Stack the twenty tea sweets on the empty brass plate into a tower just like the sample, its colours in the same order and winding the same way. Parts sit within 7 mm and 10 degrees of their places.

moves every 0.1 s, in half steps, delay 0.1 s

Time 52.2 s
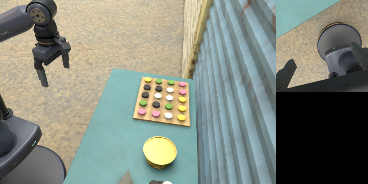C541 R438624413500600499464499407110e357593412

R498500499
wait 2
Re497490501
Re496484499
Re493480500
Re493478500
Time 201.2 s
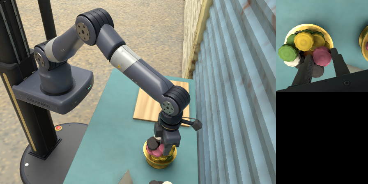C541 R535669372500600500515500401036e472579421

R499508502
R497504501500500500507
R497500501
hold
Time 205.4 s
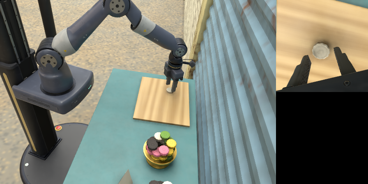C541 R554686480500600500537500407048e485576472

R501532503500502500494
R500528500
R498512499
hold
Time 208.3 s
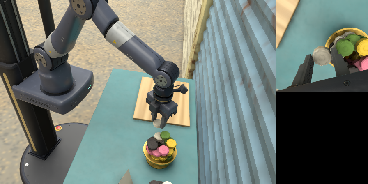C541 R530665394500600500568500426037e465566432

R486500460500492500500
R494498484
R498498496497500501500
hold
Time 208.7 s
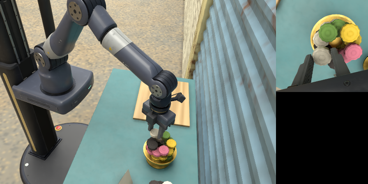C541 R527665387500600501571501429037e465567430

hold
R498512503
R498526503
R499528502
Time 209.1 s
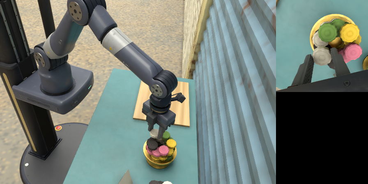C541 R527666387500600500571500429037e466567430

R499518502
R499510502
R498504499501500498507
hold
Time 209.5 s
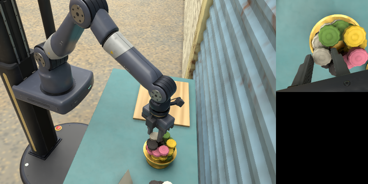C541 R528671387500600500571500429037e467569429

R497500501500500500500
hold
R497494501500500500504
R499476497
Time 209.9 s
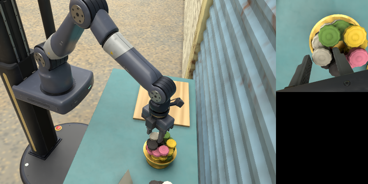C541 R527672387500600500571500429044e467569429

R499454494500500500540
R500432486500500500540
R500418478500500500534
R501414469
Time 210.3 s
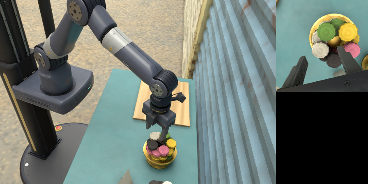C541 R528662386500600500571500429065e465566430

R500418464
R501442462
R500464467
R501484479
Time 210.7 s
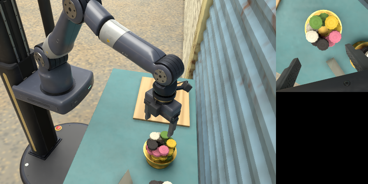C541 R528646378500600500570500429090e462566428

hold
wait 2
R497498501
hold
R496498502
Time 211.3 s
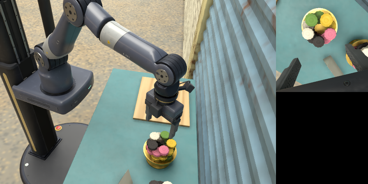C541 R528644375500600500570500429090e463567427

hold
hold
hold
hold
